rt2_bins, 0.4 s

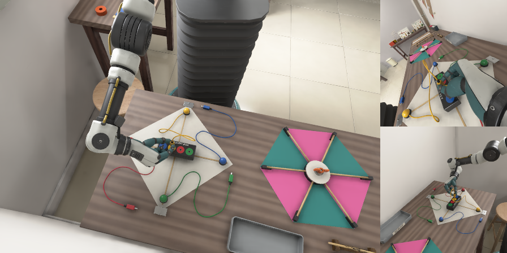R 496 -190 74, -51 70 -50, 82 58 -3, 2, tips 15 35 124, 16 59 125, 7 45 66, -10 42 58, -22 41 53. Base. Camera 795 -160 785, -46 5 -89, 4 100 4

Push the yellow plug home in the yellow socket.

0 128 128 131 128 128 128 255 128 128 128 128 128 128 128 128 128 128 128 128 128 128 128 128 128 128
